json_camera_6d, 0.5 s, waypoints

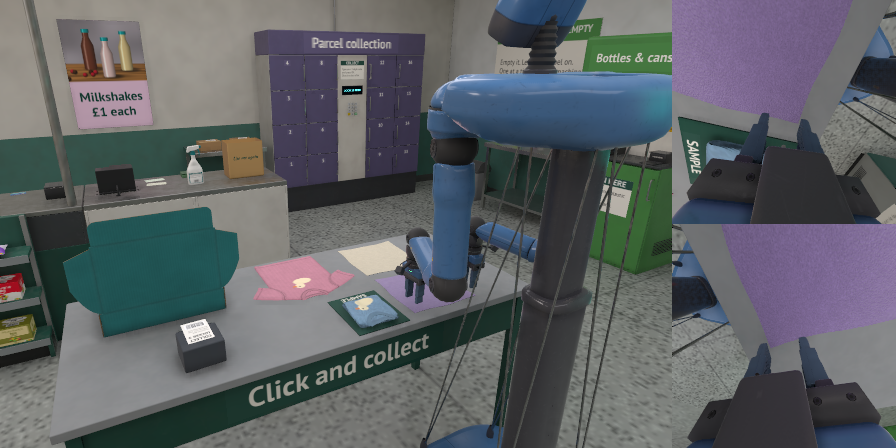R 502 217 1677, 0 94 35, -38 -32 86, 42. L 277 258 1575, 0 94 35, 52 30 -80, 42. Base. Camera 830, -1 -94 -34
{"right": {"position": [0.502, 0.217, 1.677], "rotation": [-0.923, 0.135, -0.360, -0.384, -0.324, 0.864], "gripper": 0.042}, "left": {"position": [0.277, 0.258, 1.575], "rotation": [0.857, -0.183, 0.482, 0.515, 0.302, -0.802], "gripper": 0.042}, "base": [0.000, 0.000, 0.000]}

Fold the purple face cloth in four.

{"right": {"position": [0.499, 0.234, 1.678], "rotation": [-0.893, 0.158, -0.422, -0.450, -0.303, 0.840], "gripper": 0.039}, "left": {"position": [0.284, 0.272, 1.579], "rotation": [0.893, -0.159, 0.422, 0.451, 0.302, -0.840], "gripper": 0.039}, "base": [0.000, 0.000, 0.000]}
